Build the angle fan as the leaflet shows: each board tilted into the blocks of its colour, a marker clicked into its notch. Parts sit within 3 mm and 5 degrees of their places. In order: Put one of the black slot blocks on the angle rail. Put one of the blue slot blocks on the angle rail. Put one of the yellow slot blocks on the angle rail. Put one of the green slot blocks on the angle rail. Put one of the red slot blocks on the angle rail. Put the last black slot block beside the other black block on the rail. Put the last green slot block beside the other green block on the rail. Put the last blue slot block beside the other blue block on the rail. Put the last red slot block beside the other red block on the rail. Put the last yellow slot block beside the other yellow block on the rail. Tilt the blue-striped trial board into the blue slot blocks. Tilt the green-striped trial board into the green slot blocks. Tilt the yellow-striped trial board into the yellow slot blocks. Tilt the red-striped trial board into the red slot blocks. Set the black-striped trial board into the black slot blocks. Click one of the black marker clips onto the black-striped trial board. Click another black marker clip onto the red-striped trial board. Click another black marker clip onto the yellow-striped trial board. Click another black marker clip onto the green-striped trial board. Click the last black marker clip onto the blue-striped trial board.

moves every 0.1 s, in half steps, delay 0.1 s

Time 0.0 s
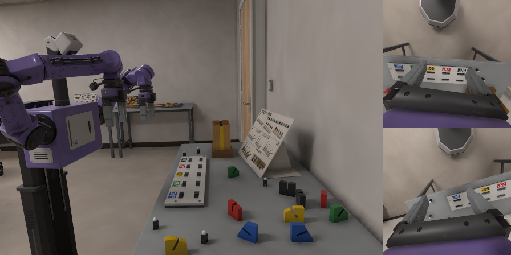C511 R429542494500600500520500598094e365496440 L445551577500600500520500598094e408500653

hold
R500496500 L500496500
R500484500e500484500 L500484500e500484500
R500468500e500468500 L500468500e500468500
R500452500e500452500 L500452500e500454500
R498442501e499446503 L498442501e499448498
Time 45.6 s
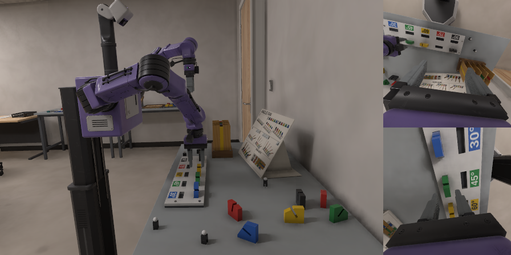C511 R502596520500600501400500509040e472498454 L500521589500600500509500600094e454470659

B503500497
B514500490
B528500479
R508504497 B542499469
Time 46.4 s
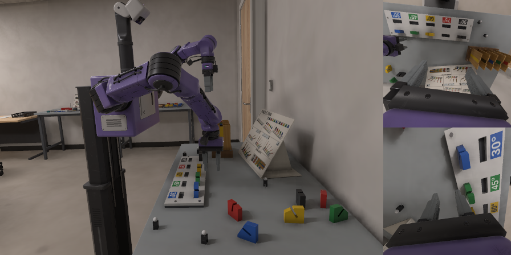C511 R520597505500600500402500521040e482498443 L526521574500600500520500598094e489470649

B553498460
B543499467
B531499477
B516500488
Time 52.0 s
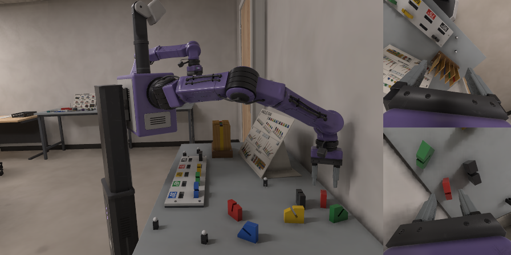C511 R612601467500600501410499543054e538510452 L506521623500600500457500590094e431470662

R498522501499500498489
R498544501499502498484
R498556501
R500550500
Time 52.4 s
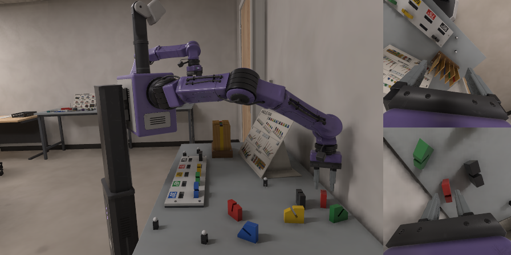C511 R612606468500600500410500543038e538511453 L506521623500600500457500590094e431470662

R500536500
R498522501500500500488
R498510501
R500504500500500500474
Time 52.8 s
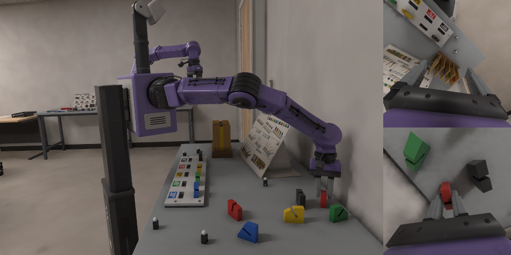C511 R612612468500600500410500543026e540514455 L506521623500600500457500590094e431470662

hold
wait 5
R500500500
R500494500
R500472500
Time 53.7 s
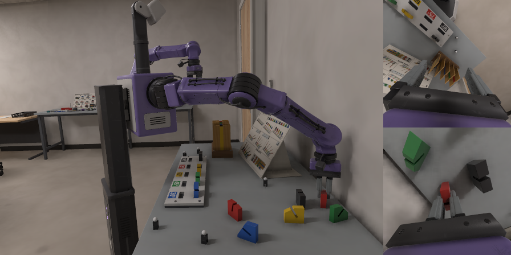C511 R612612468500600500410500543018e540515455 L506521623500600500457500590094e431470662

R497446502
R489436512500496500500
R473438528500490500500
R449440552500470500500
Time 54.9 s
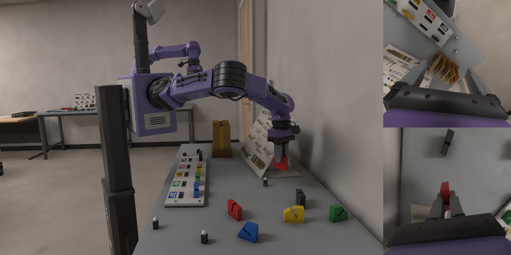C511 R581587499501600500413501450018e527505441 L506521623500600500457500590094e431470662

R387490614501384502500
R387494614499384503500
R387496614501386502500
R387500614501386502500
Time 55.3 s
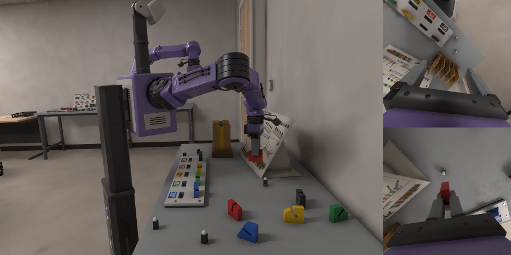C511 R562585518500600500466500406018e531498447 L506521623500600500457500590094e431470662

R387504614501386502500
R385510612501384502500
R385516612501384502500
R385524612502384503500
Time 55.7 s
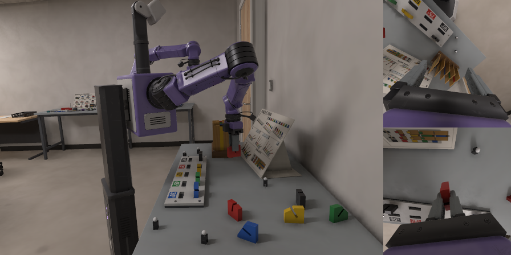C511 R542585538501600499534499406018e540490465 L506521623500600500457500590094e431470662

R388530613502386503500
R390542612502388503500
R394552607501394502500
R403558596501416502500
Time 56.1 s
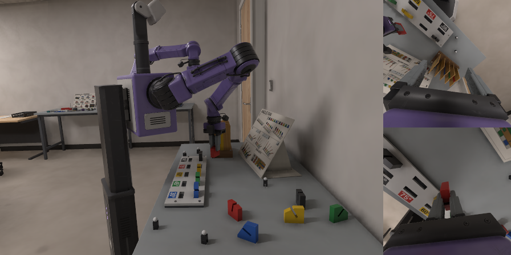C511 R523591558500600499587499450018e547489493 L506521623500600500457500590094e431470662

R419560580503442501500
R444556553504470502500
R469550529
R485534510501496502500
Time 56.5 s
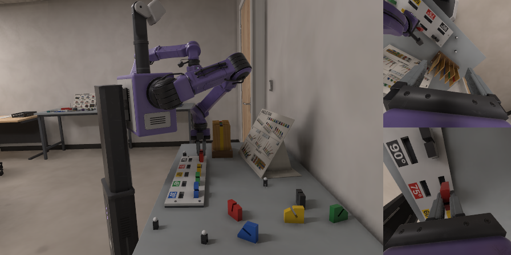C511 R508601572500600499599499489018e545496516 L506521624500600500457500590094e431470662

hold
hold
hold
hold
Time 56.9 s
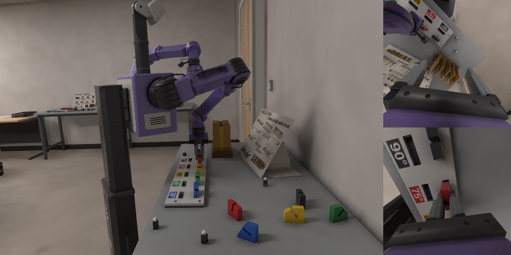C511 R507605574500600500600500491018e545499519 L506521623500600500457500590094e431470662

hold
R502506499
R503512501501500502500
R501516502
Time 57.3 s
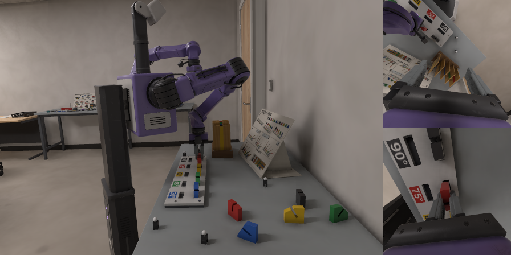C511 R506606574500600500600500491018e545499520 L506521623500600500457500590094e431470662

R501516502e497504509
R500516500e497504509
R500514500
R500512500
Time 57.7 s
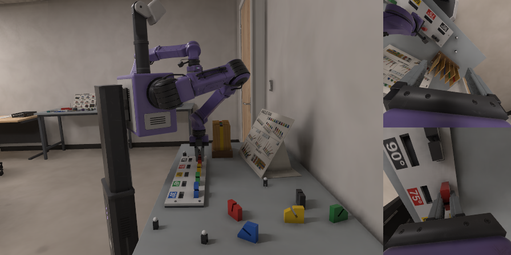C511 R507609574499600500600501491018e545501521 L506521623500600500457500590094e431470662

R500508500
hold
hold
hold
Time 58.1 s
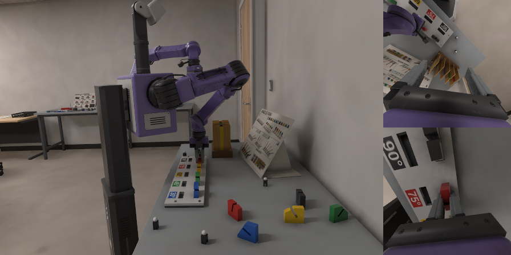C511 R507610574499600500600501491018e545502521 L506521623500600500457500590094e431470662

R500502500500500500522
hold
hold
hold
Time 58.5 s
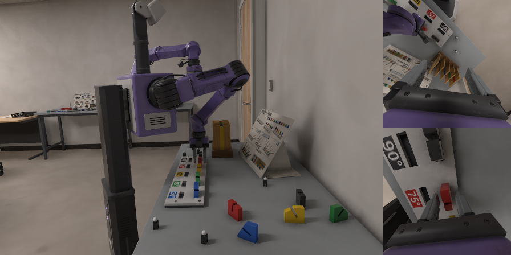C511 R507611574499600500600501491040e545502521 L506521623500600500457500590094e431470662

hold
R500498500
R500492500
R500468500
R501444497
R510434486500502500500
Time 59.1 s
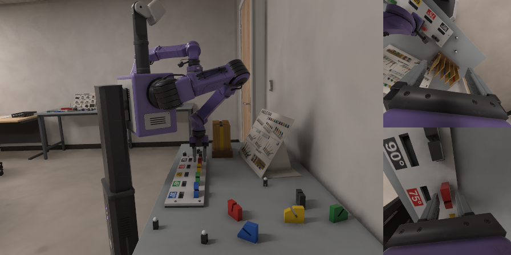C511 R507608574499600500600501491040e545501521 L506521624500600500457500590094e431470662

R523438470500510500505
R549440440500534500500
R569438414500560500504
R585438394498586501500
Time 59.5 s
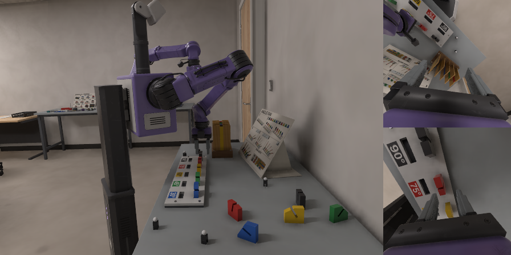C511 R512596567499600501598501479049e546493510 L506521624500600500457500590094e431470662

R591444382498602501503
R595454377498612501500
R596464374497616499500
R598474375497616499500
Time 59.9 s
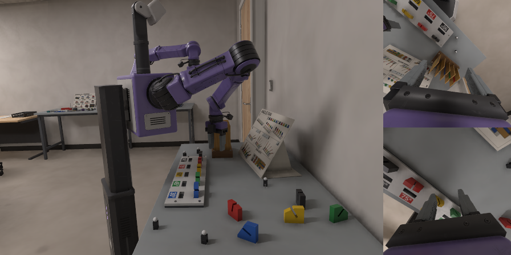C511 R529586547499600502567502426052e544488479 L506521623500600500457500591094e431470662

R599480372496616501503
R600486371497616499500
R600492371496616501500
R600496371497616499500
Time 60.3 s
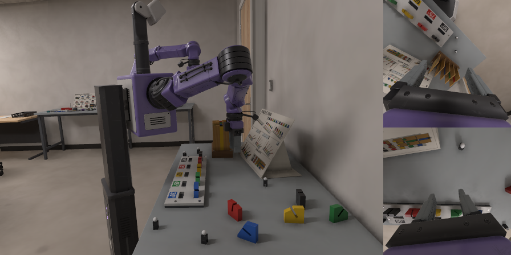C511 R546582524500600502503502400055e532495450 L506521623500600500457500590094e431470662

R600500371496616501500
R600504371496616501500
R601510368496616501500e447606458
R599520369496618501500e461582478
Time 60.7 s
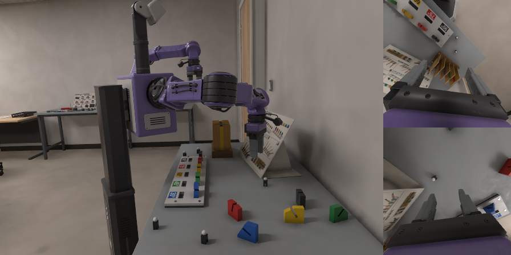C511 R564582502500600502437501422055e519512434 L506521623500600500457500590094e431470662

R598530367496618501500e479542490
R598542370496614501500e497504499
R594550375497608499500e516474506
R584556389497584499500e528444512
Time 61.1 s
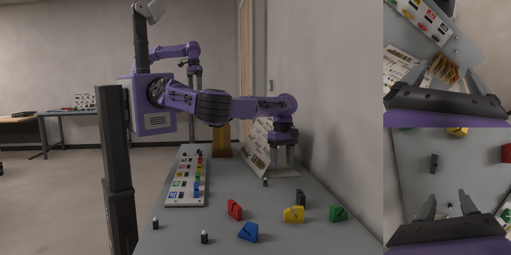C511 R581588480499600501402499482055e514523431 L506521623500600500457500590094e431470662

R569558409496556498500e542434522
R546556440496528498500
R525552469
R511536488499504498500
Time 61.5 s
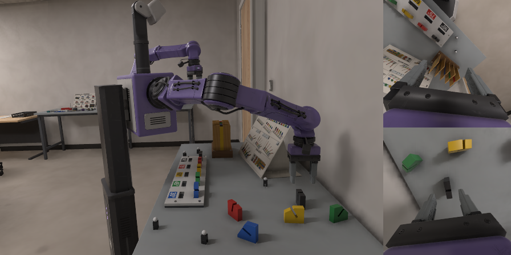C511 R592598466499600500401499514055e520513434 L506521623500600500457500591094e431470662

hold
R502504499
hold
hold
R494518509499500498484
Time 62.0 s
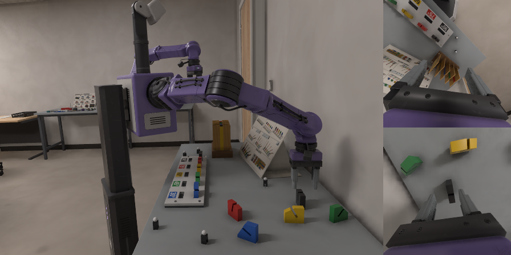C511 R593601465500600500401500516055e522511436 L506521623500600500457500590094e431470662

R488536518499498498483
R488550518
R493550512
R498540504
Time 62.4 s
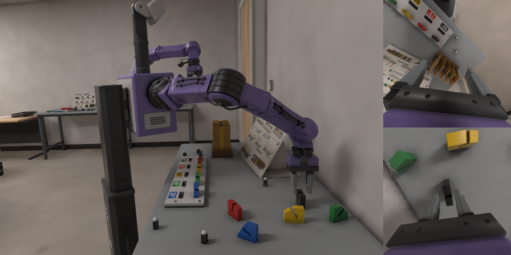C511 R592608467500600500401501515038e524511438 L506521623500600500457500590094e431470662

R498528501500500500488
R500514500
R500506500502500499474
hold
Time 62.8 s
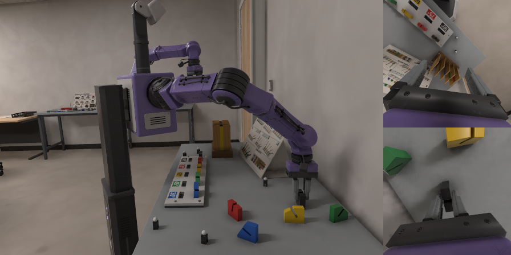C511 R591612468500600499401500515018e527511440 L506521623500600500457500590094e431470662

hold
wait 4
R500500500
R500494500
R500470500
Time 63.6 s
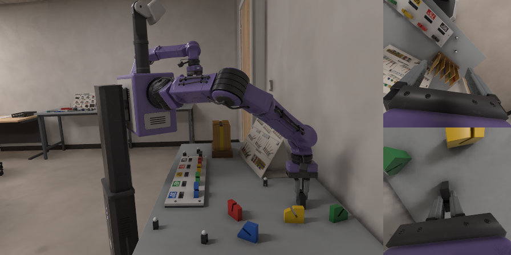C511 R591612467501600500401501515018e527511440 L506521623500600500457500590094e431470662

R498446501
R490434514500498500500
R477438533498492501500
R455440562498476501500
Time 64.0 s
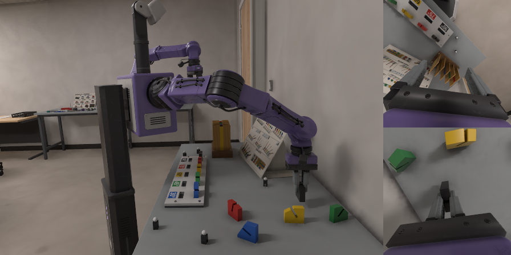C511 R590604469501600500401501514018e523512436 L506521623500600500457500590094e431470662

R435438588498456501500
R420438610500434500500
R412442619500418500500
R409450623501408502500
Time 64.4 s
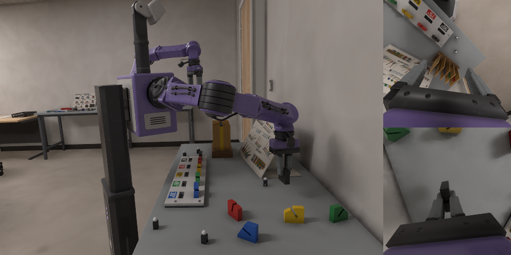C511 R579593484501600500401501485018e517517432 L506521623500600500457500590094e431470662

R408458624501404502500
R407466627501404502500
R404474629500404500500
R403480632501404502500
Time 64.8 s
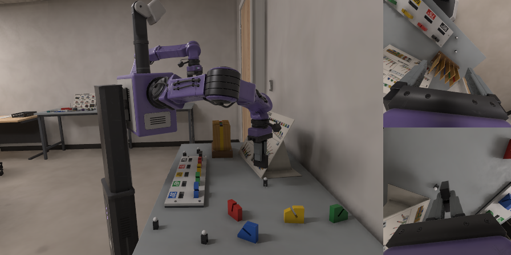C511 R563586506501600500425501434018e521509435 L506521623500600500457500590094e431470662

R403486632501402502500
R402490633501402502500
R401494631501402502500
R401496631502404503500
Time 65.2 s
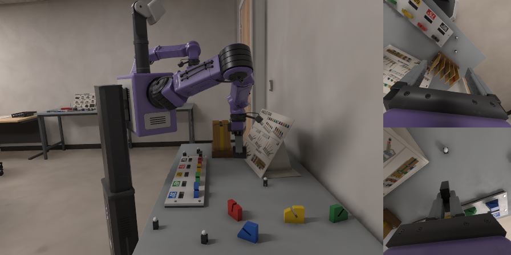C511 R546584529501600499475499403018e533493452 L506521623500600500457500590094e431470662

R402498633502404503500
R402500633502404503500
R402504633502404503500
R402508633504404502500
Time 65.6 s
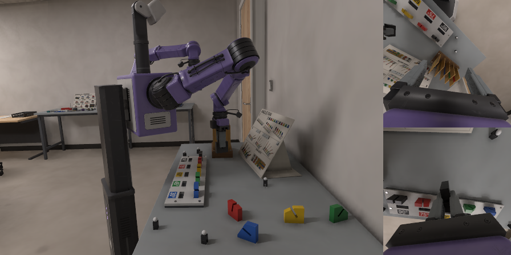C511 R530584552501600499533499406018e543486478 L506521623500600500457500590094e431470662

R402514633504404502500
R403524632503404501500
R405534630501404502500
R408546628501406502500
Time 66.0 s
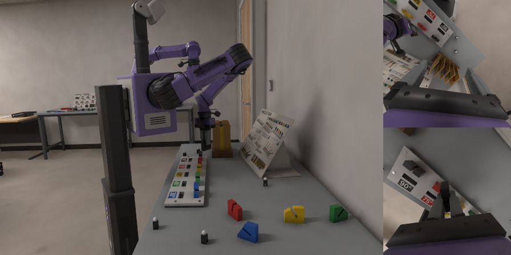C511 R513587575500600499580499440018e545487507 L506521623500600500457500590094e431470662

R412554623501414502500
R422560612503432501500
R433564594504454502500
R454560563504476502500
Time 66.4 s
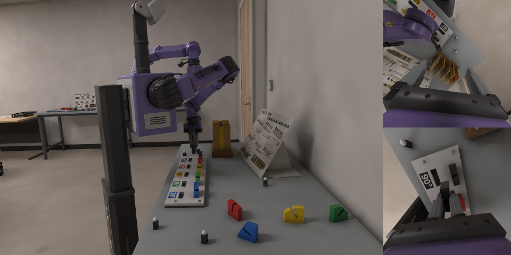C511 R499597595500600499599499484018e537496533 L506521624500600500457500590094e431470662

R473554535e473538545
R489534515503496501500e486520522
hold
R498502501
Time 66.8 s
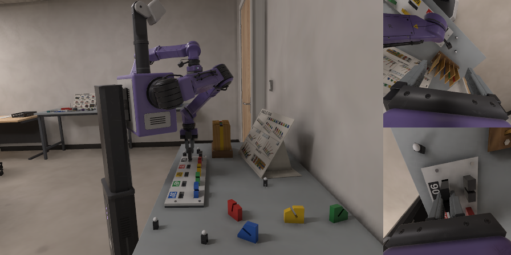C511 R494605602500600500600500491018e532504543 L506521624500600500457500590094e431470662

hold
hold
R499506498
R499514498
R499518498
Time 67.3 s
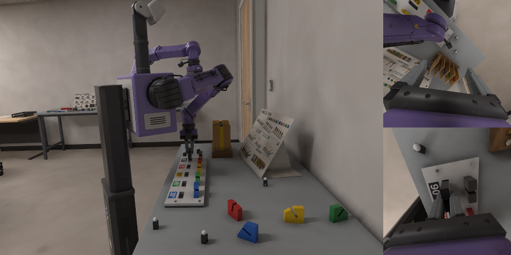C511 R494606602500600500600501492018e532504543 L506521623500600500457500590094e431470662

R500518500
R500516500
R500514500
R499510498
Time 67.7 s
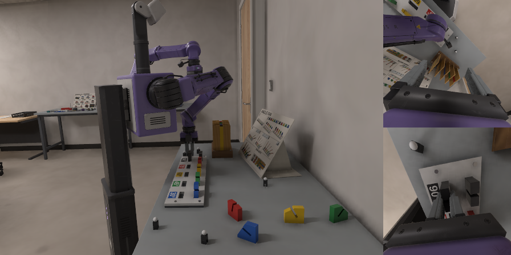C511 R494609602500600500600500492018e532506543 L506521624500600500457500590094e431470662

R499508498
hold
hold
hold
R500502500500500500522
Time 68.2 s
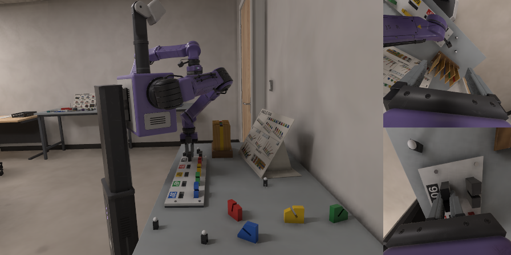C511 R494610602500600500600500492018e532507544 L506521623500600500457500590094e431470662

hold
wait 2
R500498500
hold
R500480500
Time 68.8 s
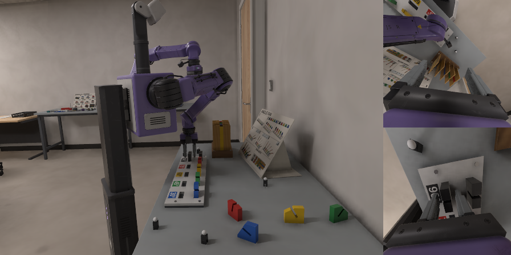C511 R494611602500600500600500492040e532508544 L506521623500600500457500590094e431470662

R500454500
R506436491
R516436477500502500500
R535440452500514500504
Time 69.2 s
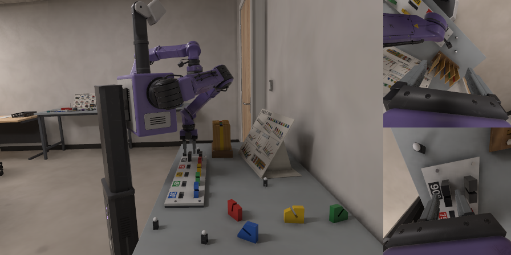C511 R494604602500600501600500492040e533504542 L506521624500600500457500590094e431470662

R556438423498534501500
R573436397498560501506e549438384
R584436382498584501500e546440362
R587442375498600501500e537448349
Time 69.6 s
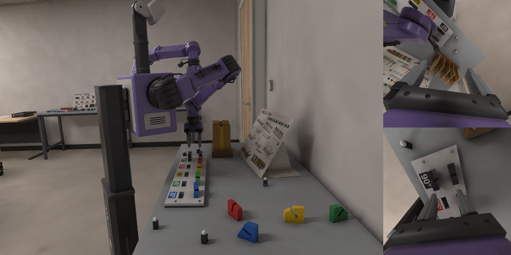C511 R503593590500600501597501474047e540494528 L506521624500600500457500590094e431470662

R589450371498608501500e524460340
R590460370498610501505
R592468369498612501500
R594474368497612502500
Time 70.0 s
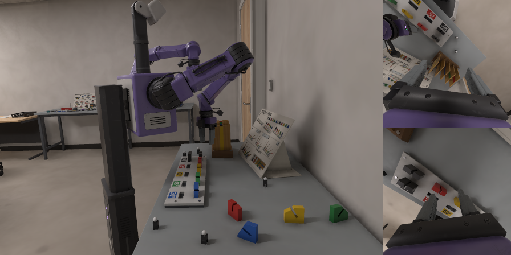C511 R519584568500600502563502422052e545486499 L506521623500600500457500591094e431470662

R594480365496612501500
R596484364496612501503
R594488365497612499500
R594492365497612499500
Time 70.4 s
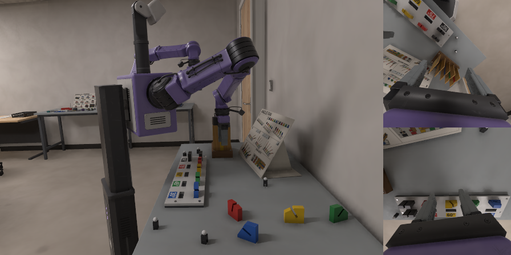C511 R536579544499600501499501400055e540487469 L506521623500600500457500590094e431470662

R594496365497612499500
R596498364496612501500
R596498364496612501500
R595500367496612501500
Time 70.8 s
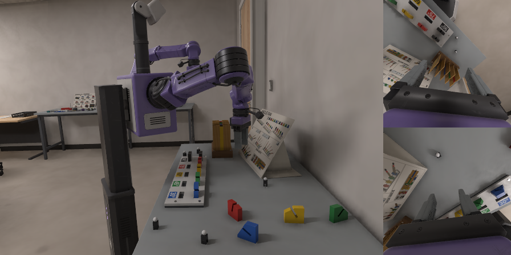C511 R553578521500600502436501423055e528497444 L506521623500600500457500590094e431470662

R594504365497614499500
R594508365496614501500
R593512363497614502500e464576476
R595518362496612501500e482534491
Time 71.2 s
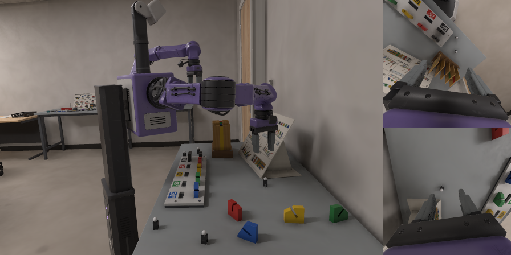C511 R570578498500600502402501481055e516517432 L506521623500600500457500590094e431470662

R595524362496612501500
R594528365496612501500
R593536366497614499500
R591544367497608499500
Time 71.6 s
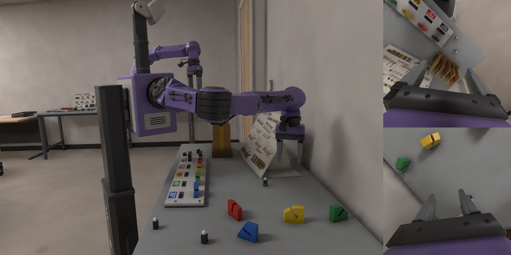C511 R586581474500600501412499548055e514521431 L506521623500600500457500590094e431470662

R591554367497602499500
R586556378496582498500
R577558394496556498500
R559556423498532497500
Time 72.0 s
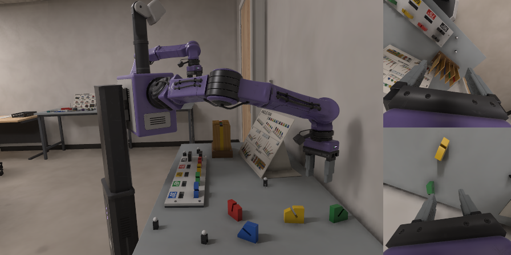C511 R602590452499600501456499590055e524509438 L506521623500600500457500591094e431470662

R536556454
R517544479
R506526491
hold
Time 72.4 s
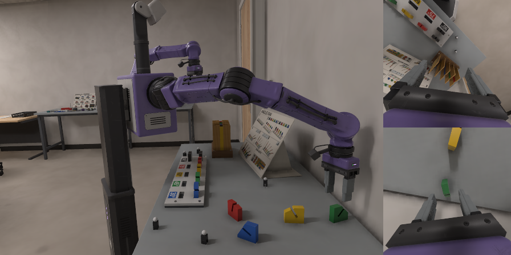C511 R609600442499600500469499595055e533511446 L506521623500600500457500590094e431470662

hold
hold
hold
R502522499500502500487
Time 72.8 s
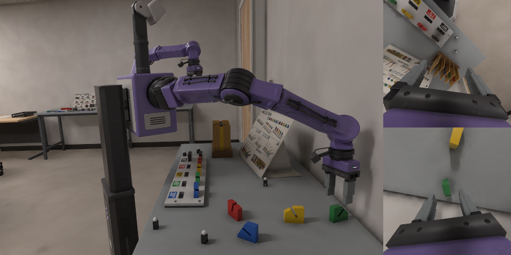C511 R610601442500600500469500595055e534511446 L506521623500600500457500590094e431470662

R503542501500502500483
R503554501
R503550501
R502538499
